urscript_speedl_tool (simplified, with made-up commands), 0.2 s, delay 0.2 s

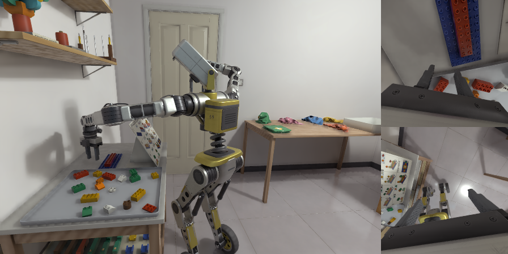R 54 74 1424, 0 100 0, 75 0 66, 110. L -541 428 954, 0 100 0, 94 0 -33, 48. Base. Camera 503, 0 25 97, 100 -1 0

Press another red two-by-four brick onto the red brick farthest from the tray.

right: speedl(in_tool([0.000, 0.000, 0.000, 0.00, 0.00, 0.00]), a=5)
right: rq_move(0)
left: speedl(in_tool([-0.151, 0.028, 0.025, 0.00, 0.01, 0.49]), a=5)
left: rq_move(143)
set_base([0.000, 0.000, 0.00])
